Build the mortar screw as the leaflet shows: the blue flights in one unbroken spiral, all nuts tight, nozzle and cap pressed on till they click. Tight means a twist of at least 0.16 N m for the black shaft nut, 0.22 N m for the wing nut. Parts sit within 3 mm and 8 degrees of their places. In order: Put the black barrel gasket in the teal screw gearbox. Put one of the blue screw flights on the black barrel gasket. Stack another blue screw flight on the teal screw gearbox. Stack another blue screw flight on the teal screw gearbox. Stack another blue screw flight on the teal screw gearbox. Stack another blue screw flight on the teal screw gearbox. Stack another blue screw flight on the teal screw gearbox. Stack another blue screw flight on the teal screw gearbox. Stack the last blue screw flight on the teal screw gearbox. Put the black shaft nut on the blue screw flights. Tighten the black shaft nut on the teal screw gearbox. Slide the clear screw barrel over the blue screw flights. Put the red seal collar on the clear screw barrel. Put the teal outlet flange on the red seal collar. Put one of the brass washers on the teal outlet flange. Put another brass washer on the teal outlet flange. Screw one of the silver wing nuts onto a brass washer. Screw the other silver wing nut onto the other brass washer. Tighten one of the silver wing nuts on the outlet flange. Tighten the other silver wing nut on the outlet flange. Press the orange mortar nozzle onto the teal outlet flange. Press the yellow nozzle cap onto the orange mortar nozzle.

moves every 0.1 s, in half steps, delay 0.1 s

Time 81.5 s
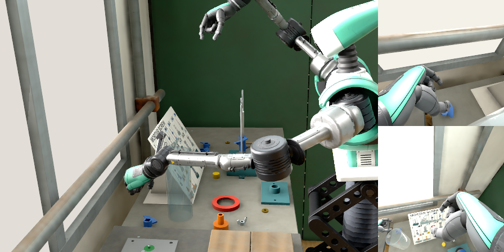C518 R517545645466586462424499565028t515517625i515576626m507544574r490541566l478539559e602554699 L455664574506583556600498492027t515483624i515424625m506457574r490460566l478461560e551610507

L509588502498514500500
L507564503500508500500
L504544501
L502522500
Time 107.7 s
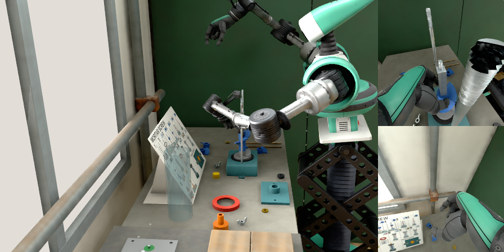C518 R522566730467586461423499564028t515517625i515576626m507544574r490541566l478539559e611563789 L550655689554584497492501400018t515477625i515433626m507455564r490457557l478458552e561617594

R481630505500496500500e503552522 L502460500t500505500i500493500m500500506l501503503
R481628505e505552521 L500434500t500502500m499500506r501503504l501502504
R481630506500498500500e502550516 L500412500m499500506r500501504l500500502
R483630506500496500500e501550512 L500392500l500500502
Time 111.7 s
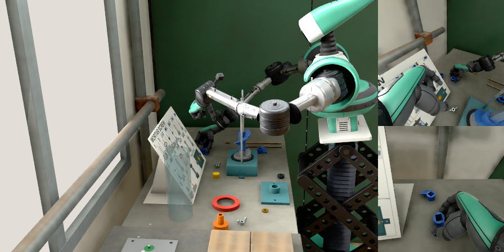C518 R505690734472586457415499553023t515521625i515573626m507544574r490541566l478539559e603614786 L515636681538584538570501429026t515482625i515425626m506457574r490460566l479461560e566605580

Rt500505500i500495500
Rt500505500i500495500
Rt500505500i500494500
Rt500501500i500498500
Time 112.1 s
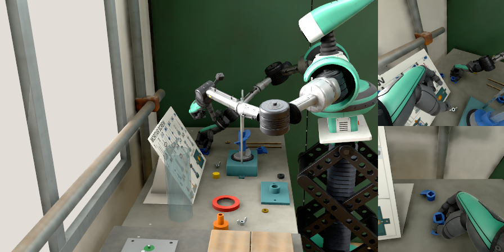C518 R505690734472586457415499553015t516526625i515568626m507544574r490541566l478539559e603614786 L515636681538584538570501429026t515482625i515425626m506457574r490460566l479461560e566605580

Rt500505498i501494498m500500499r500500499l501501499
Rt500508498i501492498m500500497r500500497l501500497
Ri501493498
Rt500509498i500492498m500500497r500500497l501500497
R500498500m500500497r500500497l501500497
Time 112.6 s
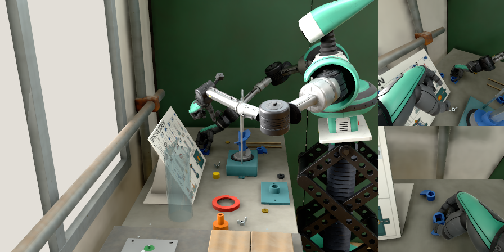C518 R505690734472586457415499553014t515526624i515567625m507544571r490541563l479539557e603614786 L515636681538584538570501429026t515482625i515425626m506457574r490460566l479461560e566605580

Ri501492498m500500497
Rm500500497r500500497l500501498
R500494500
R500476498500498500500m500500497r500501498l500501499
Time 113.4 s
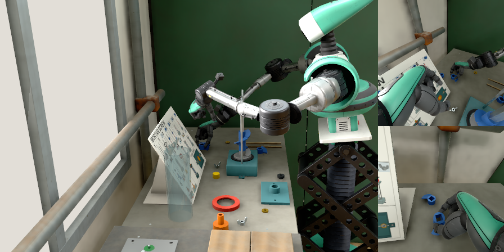C518 R505678733474586456413499550014t515527624i515567625m507544565r490541558l479541553e604605789 L515636681538584538570501429026t515482625i515425626m506457574r490460566l479461560e566605580

R503370469500468500500e506422515
R502364465500464500500e504422509
R506366462500462498500e505426505
R509368459500460498500e504438501
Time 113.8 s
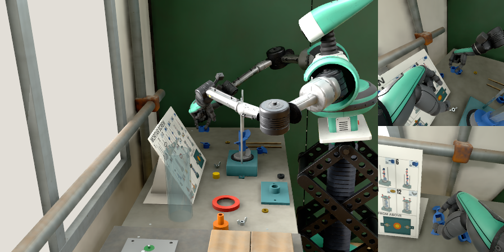C518 R506656727482586453405498532015t516527624i515567625m507545565r490542558l479541552e605593792 L515636681538584538570501429026t515482625i515425626m506457574r490460566l479461560e566605580

R512366454498456500500e501446496
R519370448498454500500
R526374445500452500500
R543386437500450500500
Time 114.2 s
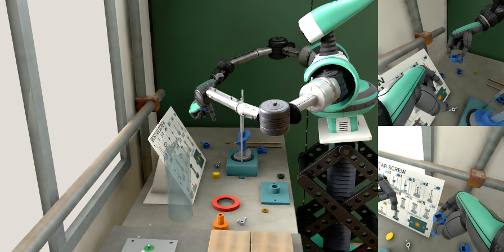C518 R509629718496586450400498504015t516527624i515567625m507545565r490542558l479541552e605582791 L515636681538584538570501429026t515482625i515425626m506457574r490460566l479461560e566605580

R559402429500448498500
R580432422500448498500e491486490
R595460421498446500500
R606486424498444500500
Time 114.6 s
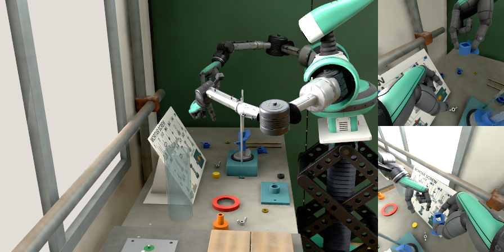C518 R521610704514587453405499469014t516527624i515567625m507545565r490542558l479541552e603579789 L515636681538584538570500429026t515482625i515425626m506457574r490460566l479461560e566605580

R610510435500442498500
R595528451500444498500e489528496
R574540466500448498500e489530496
R545542481500466498500e488528494
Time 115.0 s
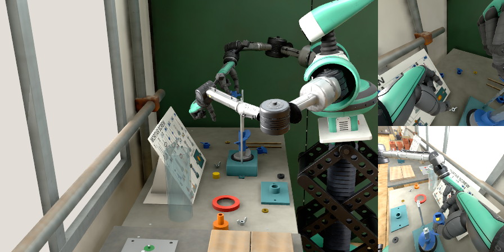C518 R543611691531587462424499435015t516527624i515567625m507545565r490542558l479541552e602582788 L515636681538584538570501429026t515482625i515425626m506457574r490460566l479461560e566605580

R521536493498482499500e496522499
R508524498
R502510500
hold
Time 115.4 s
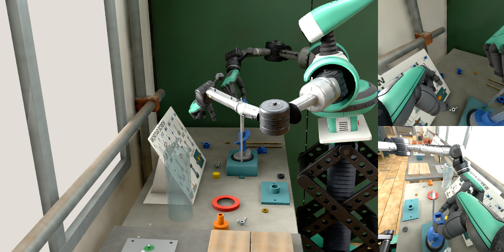C518 R549618689537587467436498423015t516527624i515567625m507545565r490542558l479541552e601586788 L515636681538584538570501429026t515482625i515425626m506457574r490460566l479461560e566605580

hold
hold
R500502500t500508498r500501500
R500508500
R502510500502498500500
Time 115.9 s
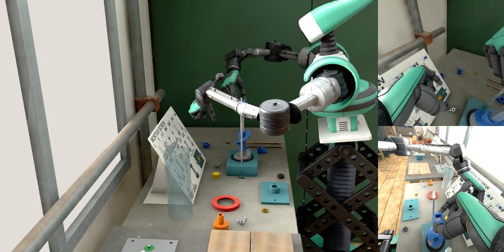C518 R549619689537587467436498423015t516527624i515567625m507545565r490542558l479541552e601587788 L515636681538584538570501429026t515482625i515425626m506457574r490460566l479461560e566605580

R502510500
R500510500
R500510500
R500510500
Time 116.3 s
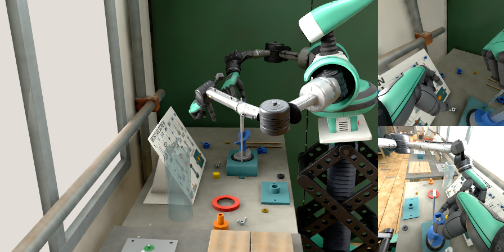C518 R549621689538587468436499423015t515527624i515567625m507545565r490542558l479541552e600588788 L515636681538584538570501429026t515482625i515425626m506457574r490460566l479461560e566605580

R502510500
R502510500
R500508500
R500508500
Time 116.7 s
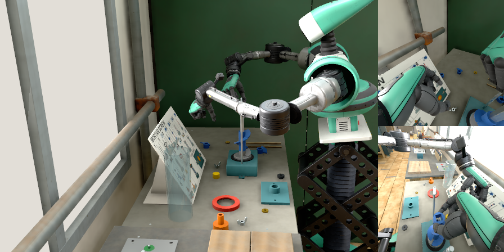C518 R549624689538587468436499423015t515527624i515567625m507545565r490542558l479541552e600589788 L515636681538584538570501429026t515482625i515425626m506457574r490460566l479461560e566605580

R500508500
R500510500
R500510502
R502510501
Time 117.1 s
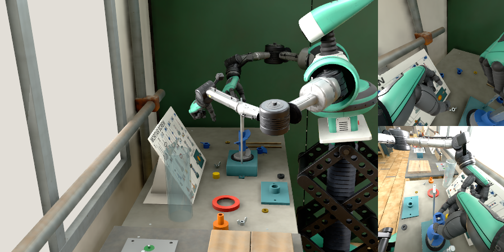C518 R549625689538587468436499423015t515527624i515567625m507545565r490542558l479541552e600590788 L515636681538584538570501429026t515482625i515425626m506457574r490460566l479461560e566605580

R502508500
hold
R500500500
hold
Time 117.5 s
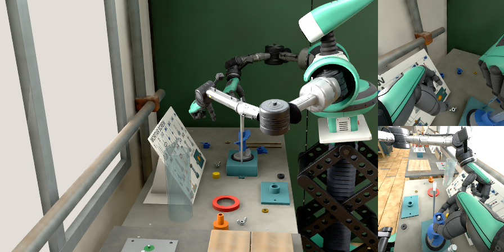C518 R549627689538587468436499423015t515527624i515567625m507545565r490542558l479541552e600590788 L515636681538584538570501429026t515482625i515425626m506457574r490460566l479461560e566605580

hold
R500510500
R500524500
R502544500
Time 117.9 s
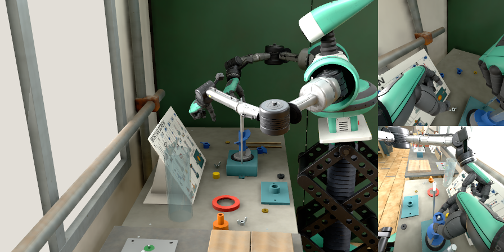C518 R549628689537587468436499423015t515527624i515567625m507545565r490542558l479541552e600591788 L515636681538584538570501429026t515482625i515425626m506457574r490460566l479461560e566605580

R502558500499500502500e502520501
R500566500
R500564500
R500548500
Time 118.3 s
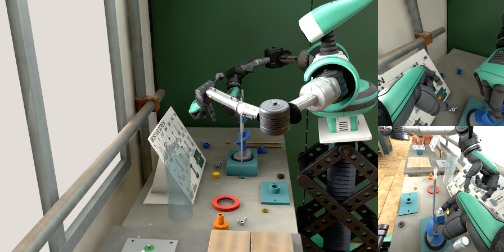C518 R549641688537587468436498423015t515526624i515566625m507545565r490542558l479541552e600597788 L515636681538584538570501429026t515482625i515425626m506457574r490460566l479461560e566605580

R500530500
R500514500
R500506500
R500502500
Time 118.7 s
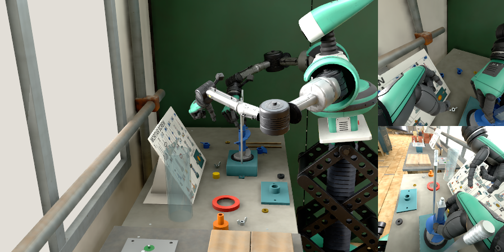C518 R549647688537587468436498423015t515526624i515566625m507545565r490542558l479541552e601599788 L515636681538584538570501429026t515482625i515425626m506457574r490460566l479461560e566605580

hold
hold
hold
Rt501504499i501496499
R500500500t500501500i500500501
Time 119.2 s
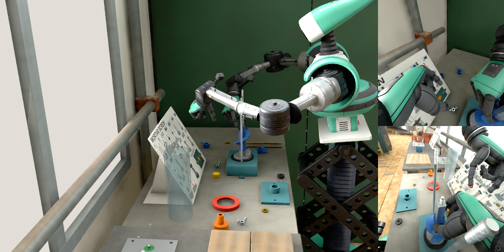C518 R549647688537587468436498423015t515526624i515566625m507545565r490542558l479541552e600599788 L515636681538584538570501429026t515482625i515425626m506457574r490460566l479461560e566605580

Rt500499500i500501500
R500498500t500498500i500502500
R500496500t500498500i500502499
R500492500t500497500i500503500
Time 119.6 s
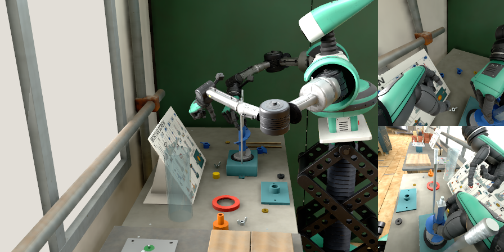C518 R549647688537587468436498423018t515524624i515569626m507545565r490542558l479541552e600599788 L515636681538584538570501429026t515482625i515425626m506457574r490460566l479461560e566605580

R502478500t500494500i500506500m500499504r500499502l500499502
R502458501t500495500m500499506r500498504l501498503
R500428500i500504500m499500506r500498504l500499505e501464504
R500404500m499500505r500498504l500499504e498454500
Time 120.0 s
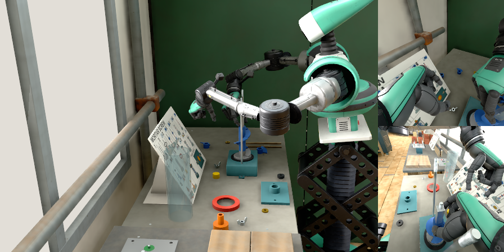C518 R549639689537587468436498423026t515519624i515575625m507544570r490540561l479539555e601595788 L515636681538584538570501429026t515482625i515425626m506457574r490460566l479461560e566605580

R500382500t500498500i500502500m500500504r500499503l500500503e500450500 L500498500
R495376503500500498500e497452495
R466390514500500492500r500500502l500500502
R435416529499502486500m500500501
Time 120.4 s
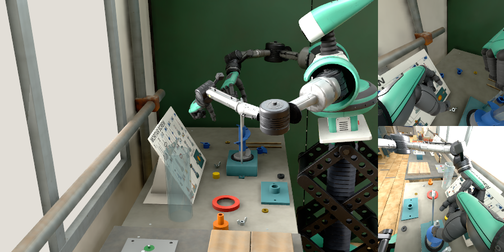C518 R548617689537587467436498423028t515518624i515576625m507544574r490539564l479539558e601587788 L515636681538584538570501429026t515482625i515425626m506457574r490460566l479461560e566605580

R415444557497510486500
R413466584498516490500r500501501
R422480604501522496500e508492506
R434490612502524500500e516492515
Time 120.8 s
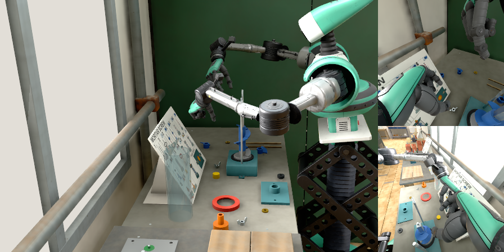C518 R532607702542583463430503428028t515517624i515577625m506544574r490540566l478539560e597585784 L514636681538584538570501429026t515482625i515425626m506457574r490460566l479461560e566605580

R442508614502528501500e521500522
R446532613500532502500e527514527
R453558605500534502500e531524530
R462580595499534502500e531532530
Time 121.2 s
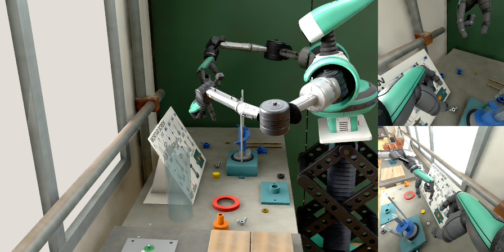C518 R520610726532584455417503445028t515517624i515577625m506544574r490540566l478539560e601585788 L515636681538584538571501429026t515482625i515425626m506457574r490460566l479461560e566605580

R473600580498532500500e533538527
R478610567496530501500e528542522
R484620555496528501500e527544518
R487624548496528501500
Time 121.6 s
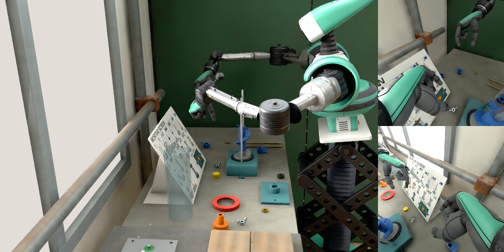C518 R514630741521582447407501464028t515517624i515577625m506544574r490540566l478539560e607592793 L515636681538584538571501429026t515482625i515425626m506457574r490460566l479461560e566605580

R490624543497526503500
R492626537496524501500
R495626532496524501500e512548497
R496622528496522501500e506548492
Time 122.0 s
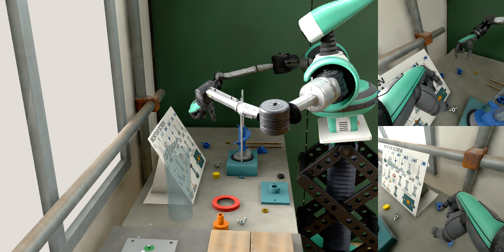C518 R511656750511581442402500481028t515517624i515577625m506544574r490540566l478539560e611603795 L515636681538584538570501429026t515482625i515425626m506457574r490460566l479461560e566605580

R497608523497518503500e504546489
R499592515499514502500
R498566509499508502500
R499548504500504500500
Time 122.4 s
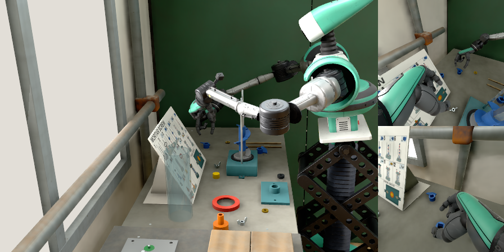C518 R510677754503579439400499493028t515517624i515577625m506544574r490540566l478539560e612613793 L515636681538584538570501429026t515482625i515425626m506457574r490460566l479461560e566605580

R500524502500502500500
hold
hold
hold
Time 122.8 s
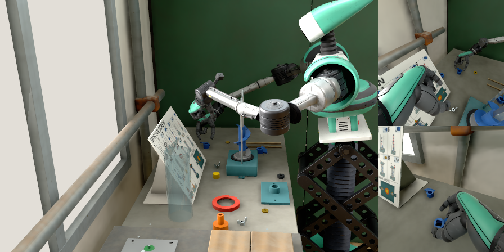C518 R510682755503579439400499494028t515517624i515577625m506544574r490540566l478539560e612616791 L515636681538584538570501429026t515482625i515425626m506457574r490460566l479461560e566605580

R500508500
R501518498
R501530498
R500536498
R500534500
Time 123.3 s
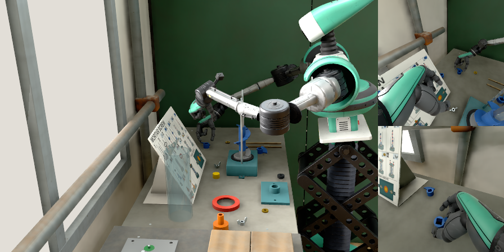C518 R510687754503579439400499494028t515517624i515577625m506544574r490540566l478539560e611619789 L515636681538584538570501429026t515482625i515425626m506457574r490460566l479461560e566605580

R500524500
R502512500
hold
hold
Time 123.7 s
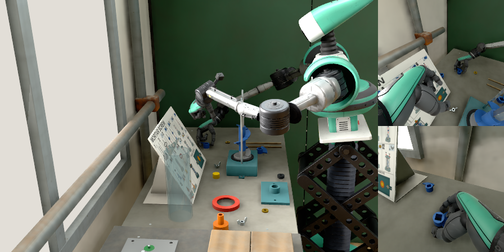C518 R510691754503579439400499494028t515517624i515577625m506544574r490540566l478539560e610622787 L515636681538584538570501429026t515482625i515425626m506457574r490460566l479461560e566605580

Rt500503500i500497500
Rt500505500i500495500
Ri500495500
Rt500504500i500495500
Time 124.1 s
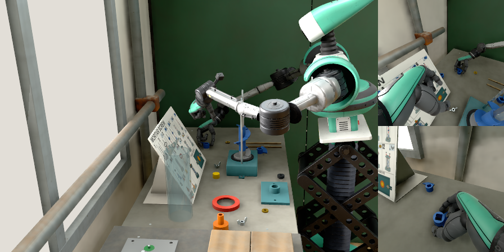C518 R510691754503579439400499494024t515520624i515573626m506544574r490540566l478539560e610621788 L515636681538584538570501429026t515482625i515425626m506457574r490460566l479461560e566605580

Rt500504500i500495500
Ri500495500
Rt500504500i500495500
Rt500504500i500494500
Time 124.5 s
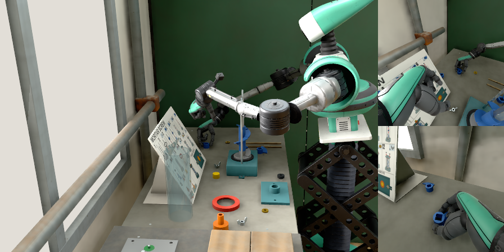C518 R510691754503579439400499494017t515524624i515568626m506544574r490540566l478539560e610621788 L515636681538584538570501429026t515482625i515425626m506457574r490460566l479461560e566605580

Rt500501500i500499500
Rt500503499i500495498m500500499l501500499
Rt501507498i501492497m500500497r500500497l501500497
R500500500i501492498
Rt501508499m500500497
Rt500508499m500500497r500500497l500500497
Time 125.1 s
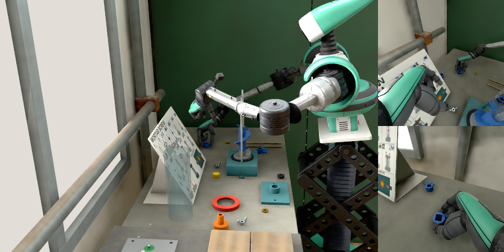C518 R510691754503579439400499494015t515525624i515566625m507544572r491540563l479539557e610621788 L515636681538584538570501429026t515482625i515425626m506457574r490460566l479461560e566605580

Rm500500497
R500496500m500500497r500500497
R502478500m500500497r499500497l500501498
R503456495500498500500
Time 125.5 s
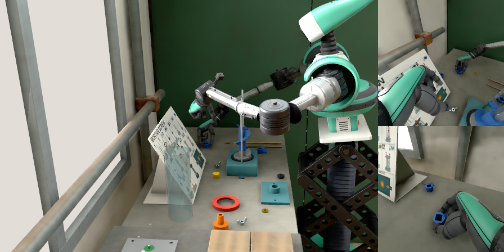C518 R510691754503579439400499494015t515526624i515566625m507544568r491540560l479539555e610621788 L515636681538584538570501429026t515482625i515425626m506457574r490460566l479461560e566605580

R509426484500490500500m500500497r500501498e508456527
R517408467500482500500l500501499e506448527
R526394453500472500500e507448523
R533392439500464500500r499501499e504452516
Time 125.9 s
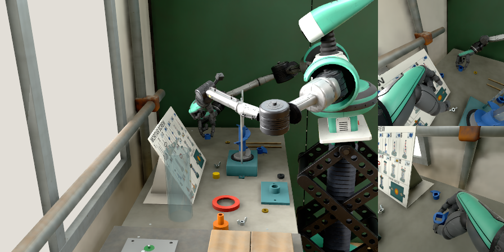C518 R512675750507579440401498486015t515526624i515566625m507544565r490541558l478541553e612614792 L515636681538584538570501429026t515482625i515425626m506457574r490460566l479461560e566605580

R537392428500460500500
R539396421500456500500
R540400417500452498500
R540408409498448499500
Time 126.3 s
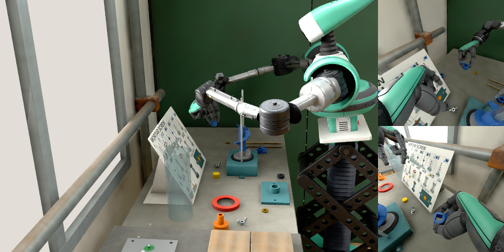C518 R521654735524580445409499458015t515526624i515566625m507544565r490542558l478541552e612605795 L515636681538584538570501429026t515482625i515425626m506457574r490460566l479461560e566605580

R544426395498440499500e447480465
R548440386500434500500e435482451
R552438389500438500500e439482450
R555426399498446500500e451476456
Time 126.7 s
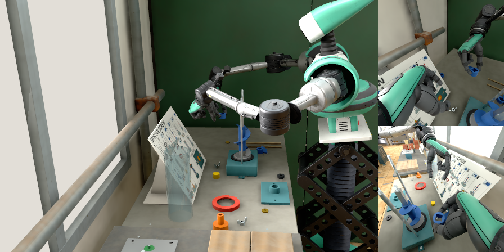C518 R531640714545580460434499425015t515526624i515566625m507544565r490542558l478541552e602601789 L515636681538584538570501429026t515482625i515425626m506457574r490460566l479461560e566605580

R557418411500454498500
R557416419500458498500
R553428428500464500500
R546446440500470500500
